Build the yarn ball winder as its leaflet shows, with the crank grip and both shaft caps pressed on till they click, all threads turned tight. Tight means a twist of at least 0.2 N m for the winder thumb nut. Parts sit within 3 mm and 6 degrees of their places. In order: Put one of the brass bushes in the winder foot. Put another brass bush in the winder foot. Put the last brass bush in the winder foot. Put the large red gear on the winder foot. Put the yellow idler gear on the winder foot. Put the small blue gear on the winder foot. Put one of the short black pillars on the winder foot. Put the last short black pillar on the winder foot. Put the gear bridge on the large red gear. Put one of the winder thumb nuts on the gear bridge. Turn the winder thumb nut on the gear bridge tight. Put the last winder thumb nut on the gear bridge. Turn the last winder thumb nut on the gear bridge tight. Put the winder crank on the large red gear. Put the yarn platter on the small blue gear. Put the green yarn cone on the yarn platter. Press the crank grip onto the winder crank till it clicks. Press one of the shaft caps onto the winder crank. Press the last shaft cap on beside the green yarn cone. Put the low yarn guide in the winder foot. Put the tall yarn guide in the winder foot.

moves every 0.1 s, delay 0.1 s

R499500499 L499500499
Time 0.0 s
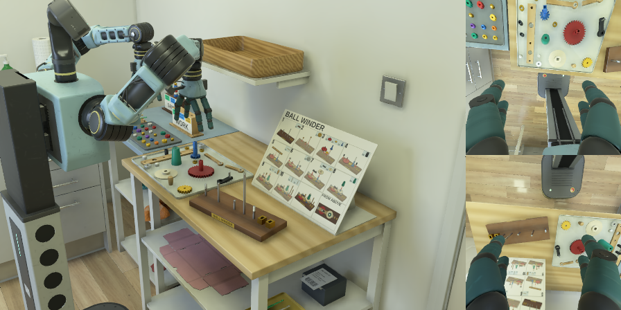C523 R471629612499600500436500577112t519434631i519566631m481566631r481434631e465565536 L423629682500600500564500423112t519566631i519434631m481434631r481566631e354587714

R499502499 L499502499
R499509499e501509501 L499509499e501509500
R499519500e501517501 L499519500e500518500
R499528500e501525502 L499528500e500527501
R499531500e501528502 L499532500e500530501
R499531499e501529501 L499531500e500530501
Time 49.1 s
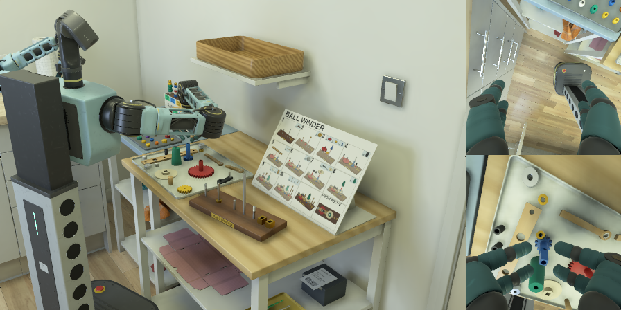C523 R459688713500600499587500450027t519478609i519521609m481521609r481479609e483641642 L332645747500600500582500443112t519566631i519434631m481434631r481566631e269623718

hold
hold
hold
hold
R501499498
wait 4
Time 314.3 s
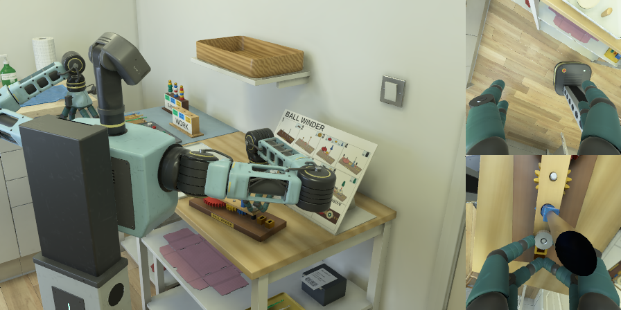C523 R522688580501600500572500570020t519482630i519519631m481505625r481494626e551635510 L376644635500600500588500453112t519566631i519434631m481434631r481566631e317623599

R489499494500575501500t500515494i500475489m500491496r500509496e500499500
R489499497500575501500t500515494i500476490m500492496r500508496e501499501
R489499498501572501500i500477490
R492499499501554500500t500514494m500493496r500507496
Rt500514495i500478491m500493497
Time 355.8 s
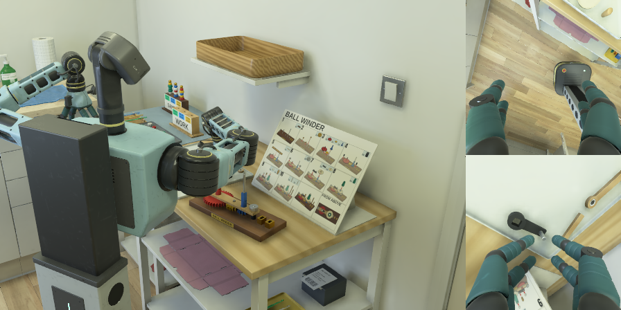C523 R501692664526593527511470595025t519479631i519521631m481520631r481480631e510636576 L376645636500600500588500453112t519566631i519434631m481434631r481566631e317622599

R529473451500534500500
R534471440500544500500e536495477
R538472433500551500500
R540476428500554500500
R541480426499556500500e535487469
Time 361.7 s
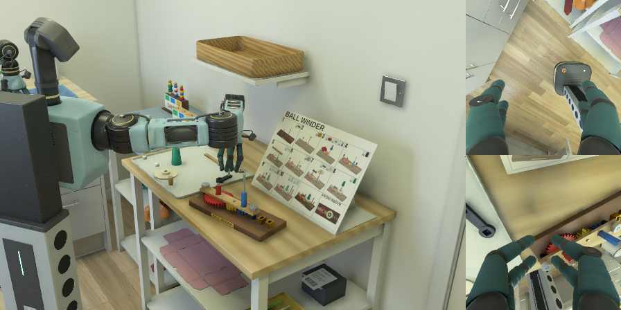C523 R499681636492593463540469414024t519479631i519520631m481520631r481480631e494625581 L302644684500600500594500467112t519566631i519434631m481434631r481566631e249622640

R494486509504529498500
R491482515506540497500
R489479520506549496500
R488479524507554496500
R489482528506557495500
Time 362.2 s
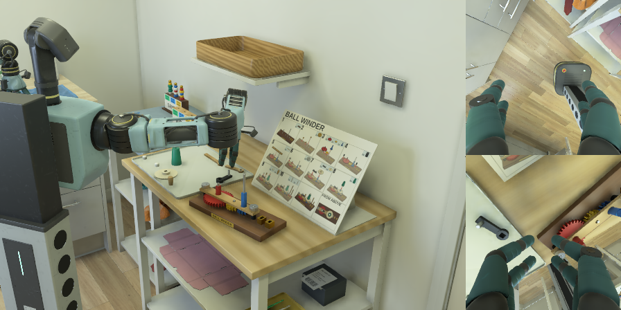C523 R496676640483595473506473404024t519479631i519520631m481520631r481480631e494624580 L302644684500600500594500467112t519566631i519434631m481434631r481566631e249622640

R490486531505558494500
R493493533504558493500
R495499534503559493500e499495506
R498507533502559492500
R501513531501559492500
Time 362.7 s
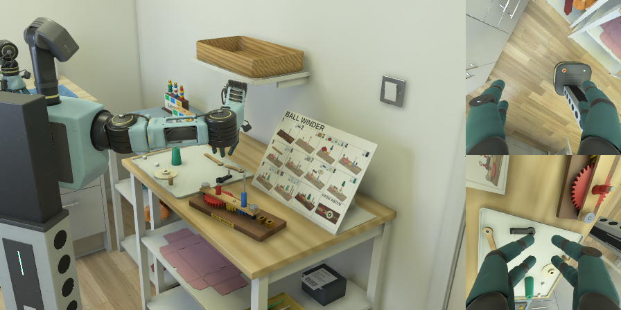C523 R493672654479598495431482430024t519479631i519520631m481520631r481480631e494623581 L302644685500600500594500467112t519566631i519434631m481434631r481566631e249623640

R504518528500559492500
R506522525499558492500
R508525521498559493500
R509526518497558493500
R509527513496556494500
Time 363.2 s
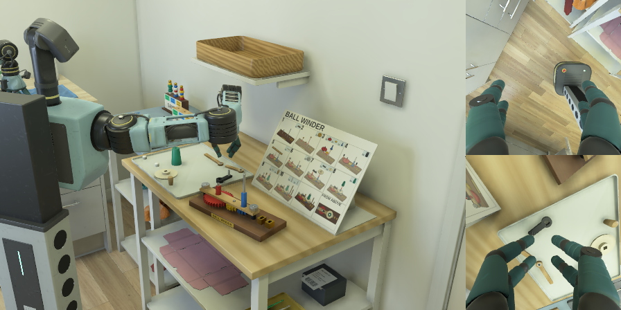C523 R495678664489599505401490490024t519479631i519520631m481520631r481480631e494623585 L302644685500600500594500467112t519566631i519434631m481434631r481566631e249623640

R509526509495552495500
R507525504495546496500
R506522501496540497500
R504519499497530498500
R502514499498521499500
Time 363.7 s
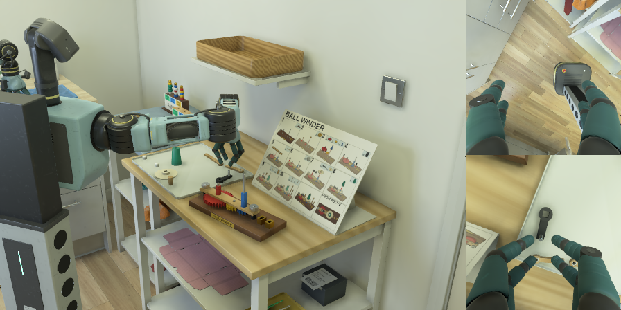C523 R498688668498600502416498554024t519479631i519520631m481520631r481480631e493625591 L302644685500600500594500467112t519566631i519434631m481434631r481566631e249623640

R501509499499512499500
hold
R500502499
hold
hold
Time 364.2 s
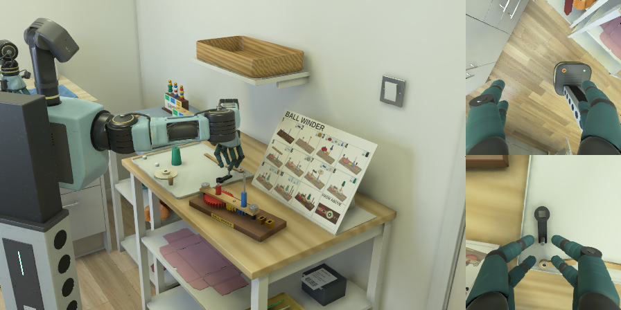C523 R499692668500600500428500569024t519479631i519520631m481520631r481480631e493626592 L302644685500600500594500467112t519566631i519434631m481434631r481566631e249623640

hold
R500499499
hold
hold
R501499498
hold
hold
R500499499
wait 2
R498507498e500499502
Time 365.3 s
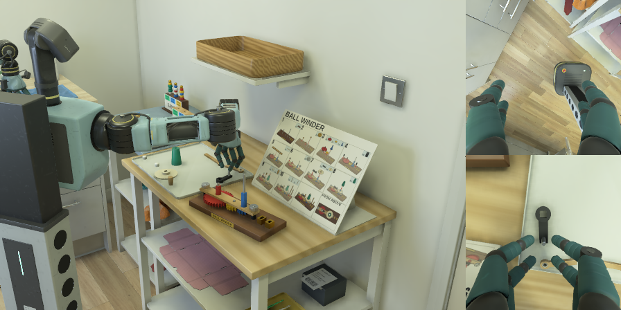C523 R499692667500600500428500569024t519479631i519520631m481520631r481480631e493626592 L302644685500600500594500467112t519566631i519434631m481434631r481566631e249623640

R497514497500499500500e500501501
R497522497e499503502
R498524497e500506503
R499521499e499505504
R499516499
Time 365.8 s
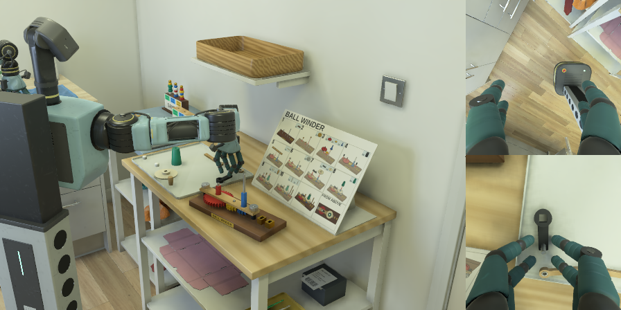C523 R498698667500600500427500568024t519479631i519520631m481520631r481480631e493626592 L302645685500600500594500467112t519566631i519434631m481434631r481566631e249622640

R499511499
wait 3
Ri500501500
hold
Rt500505500i500496500m500495500r500505500
hold
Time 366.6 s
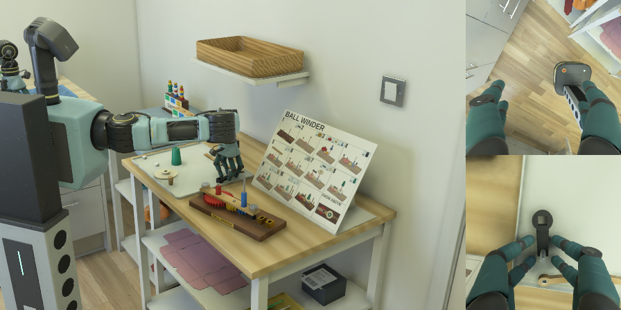C523 R498702667500600500427500568024t519479631i519519631m481520631r481480631e493627593 L302644685500600500594500467112t519566631i519434631m481434631r481566631e249622640

Rt500505500m500495500r500505500
R500500499t500505500i500496500m500495500r500505500
Rt500505500i500495500m500495500r500505500
Rt500499500i500501500m500495500r500505500
Rm500495500r500505500
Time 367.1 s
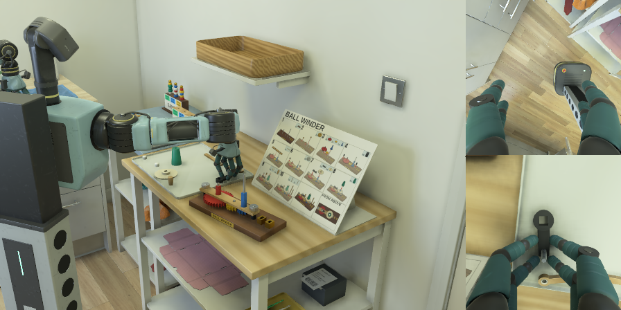C523 R498702667500600500427500568015t519485631i519517631m481514631r481487631e493627593 L302644685500600500594500467112t519566631i519434631m481434631r481566631e249622640

Rm500495500r500505500
Rm500495500r500505500
Rm500495500r500505500
Rt500502499i500497499m500497499r500503499
Rt500504499i500495499m500496498r500504498
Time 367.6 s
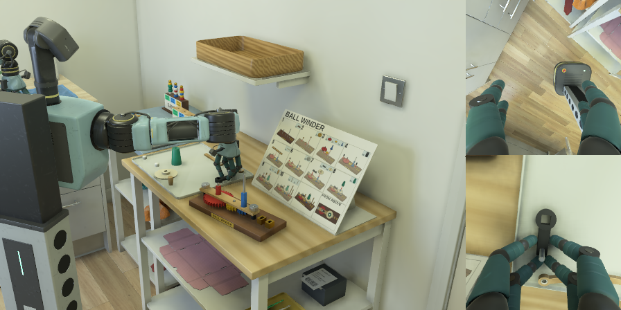C523 R498702667500600500427500568018t519483631i519517631m481508632r481493632e493627593 L302644685500600500594500467112t519566631i519434631m481434631r481566631e249622640

hold
hold
R500495499
R500489499500498500500
R498482500500487500500
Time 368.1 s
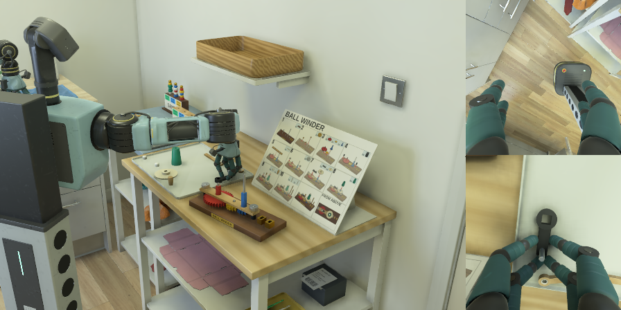C523 R498701667500600500427500568015t519485631i519516631m481507631r481494631e493627593 L302644685500600500594500467112t519566631i519434631m481434631r481566631e249622640

R496477500500475500500
R495474499500461500500
R494472496500452500500
R493471492500445500500
R493472488499442500500
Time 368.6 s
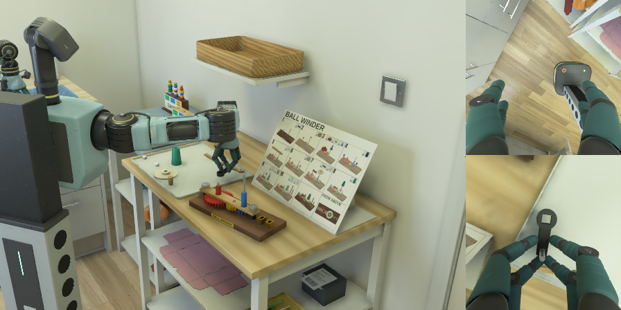C523 R497693667500600500406500535015t519485631i519516631m481507631r481494631e493626591 L302644685500600500594500467112t519566631i519434631m481434631r481566631e249622640

R493472485499440500500
R493473481499439500500
R493474478499439500500
R493475476500439500500
R494476473499439500500
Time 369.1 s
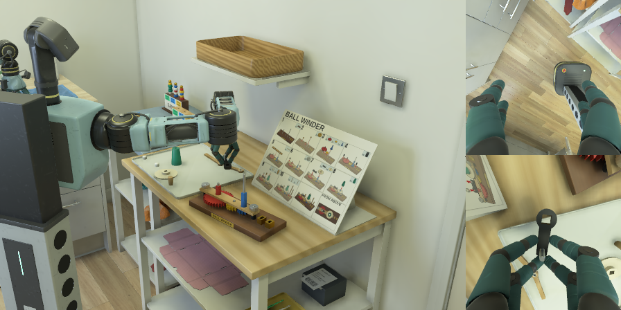C523 R494682660500600500409500459015t519485631i519516631m481507631r481494631e494624585 L302644685500600500594500467112t519566631i519434631m481434631r481566631e249622640

R495477471499439500500
R496477469499438500500
R497478468499438500500
R499479466499439500500
R500480465499439500500
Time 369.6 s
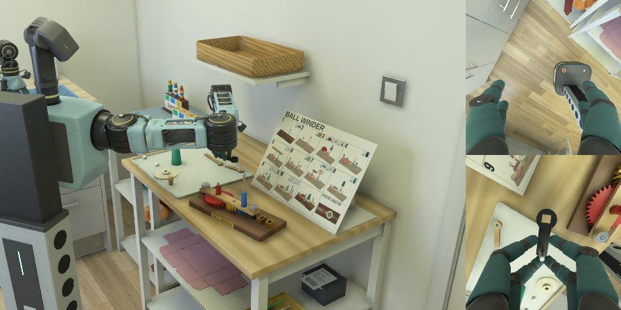C523 R493673648500600500474500403015t519485631i519516631m481507631r481494631e494625572 L302644685500600500594500467112t519566631i519434631m481434631r481566631e249622640

R502481464499439500500
R504482464499439500500
R506484463499439500500
R508486462499439500500e492508468
R509489462499438500500e490511470 Le500503502
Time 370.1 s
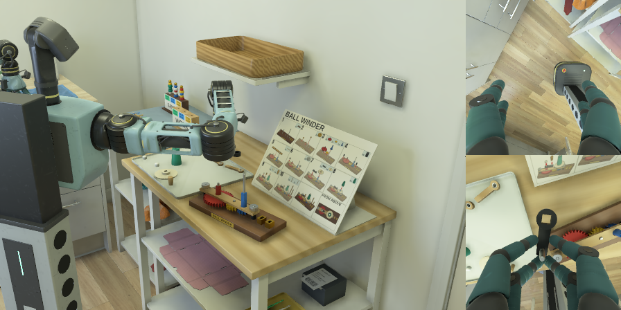C523 R494667636500600500544500410015t519485631i519516631m481507631r481494631e492626563 L302644685500600500594500467112t519566631i519434631m481434631r481566631e249622640

R510491462499438500500e488512471
R511494463499438500500e488513471
R512497464499439500500e488513474
R513500466499439500500
R513502467499439500500
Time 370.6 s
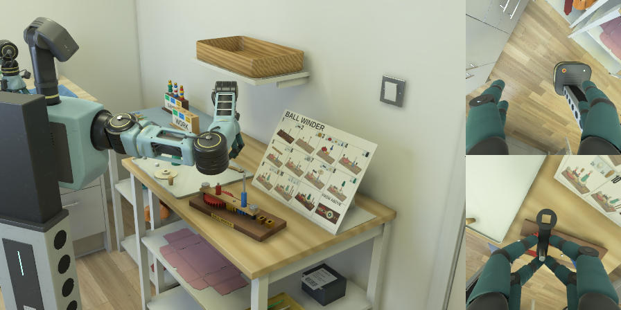C523 R498664623500600500595500469015t519485631i519516631m481507631r481494631e488630551 L302644684500600500594500467112t519566631i519434631m481434631r481566631e249622640

R513504469499438500500
R513506471499439500500e487500478
R512510474499441500500e487496479
R510512479500445500500
R508513484500452500500
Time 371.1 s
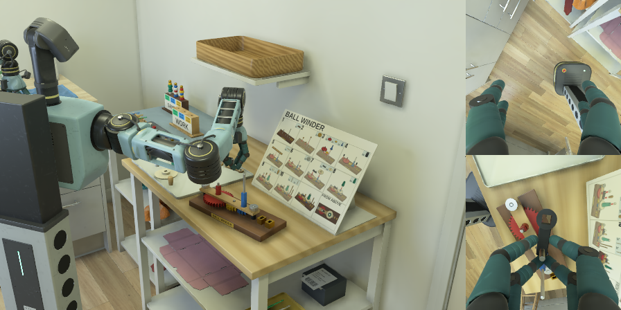C523 R503667612500600500589500545015t519485631i519516631m481507631r481494631e483633542 L302644684500600500594500467112t519566631i519434631m481434631r481566631e249622640

R506513490500460499500
R504513494500471499500
R502513496500481499500
hold
R500505498500495500500
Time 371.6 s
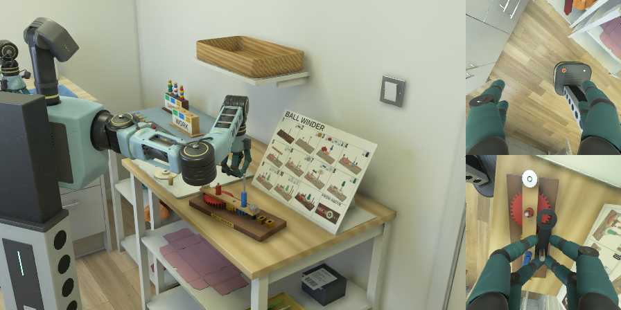C523 R505672608500600500561500579015t519485631i519516631m481507631r481494631e480632538 L302644684500600500594500467112t519566631i519434631m481434631r481566631e249622640

R500502499
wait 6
R499500500
hold
hold
hold
R495502495
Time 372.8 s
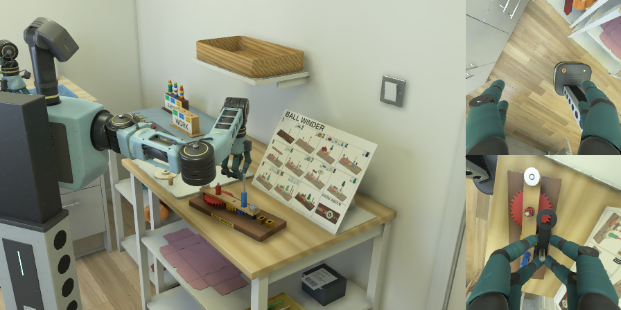C523 R505673608500600500558500581015t519485631i519516631m481507631r481494631e480632538 L302644684500600500594500467112t519566631i519434631m481434631r481566631e249622640

R491504491500499500500
R488506487
R486508485e487507486
R487510486500499500500
R489511489
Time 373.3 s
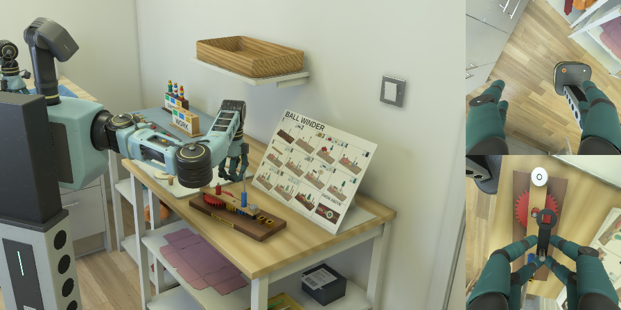C523 R502675605500600500558500582015t519485631i519516631m481507631r481494631e477633533 L302644684500600500594500467112t519566631i519434631m481434631r481566631e249622640

R492511493
R496511495
R497510497
R499510499
R500510499
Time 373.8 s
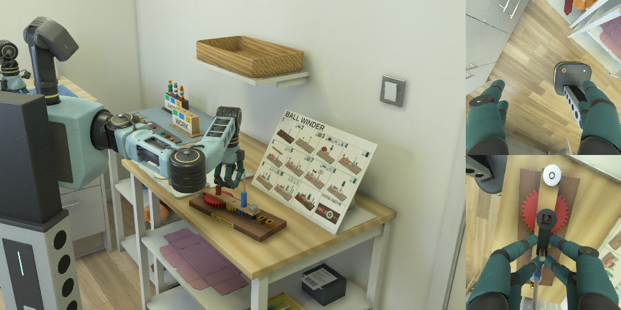C523 R500679603500600500557500582015t519485631i519516631m481507631r481494631e474634531 L302644684500600500594500467112t519566631i519434631m481434631r481566631e249622640

R500509499
R500507499
hold
hold
Ri500495498
